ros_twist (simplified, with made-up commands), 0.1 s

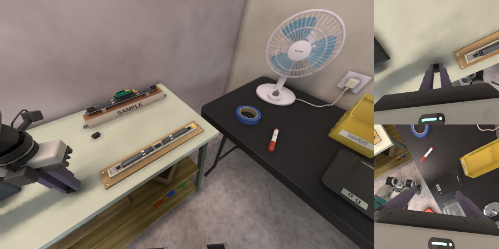R 342 -487 300, 0 0 -100, 0 -100 0, 128. L 318 319 31, 0 0 -100, 27 -96 0, 18. Base. Camera 150 -4 439, 69 -4 -72, -5 -100 0

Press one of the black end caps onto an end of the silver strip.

right_twist: {linear: {x: 0.000, y: 0.000, z: 0.000}, angular: {x: 0.00, y: 0.00, z: 0.00}}
right_gripper: {position: 0.128}
left_twist: {linear: {x: 0.040, y: -0.060, z: 0.154}, angular: {x: -0.01, y: -0.02, z: -0.44}}
left_gripper: {position: 0.000}
cmd_vel: {linear: {x: 0.000, y: 0.000}, angular: {z: 0.00}}
